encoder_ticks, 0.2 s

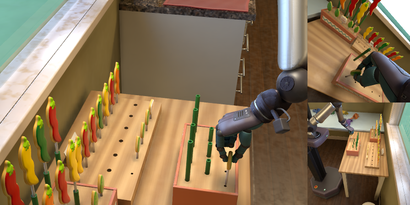R joints -31 53 40 113 75 -55 -47, 338 379 182, 0 0 -100, 98 18 0, 0, tips 15 36 124, 16 55 125, 6 44 68, -10 41 60, -22 40 54. Torso joints 821. Base. Camera 250 1181 863, 28 -78 -56, -94 -34 2
1701,2648,2508,3333,2907,1423,1511,0,15,36,124,16,55,125,6,44,68,-10,41,60,-22,40,54,821,0,0,2048

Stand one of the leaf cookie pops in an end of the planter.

1697,2657,2503,3331,2897,1422,1521,0,16,41,123,17,51,124,6,44,68,-10,41,60,-21,40,54,821,0,0,2048
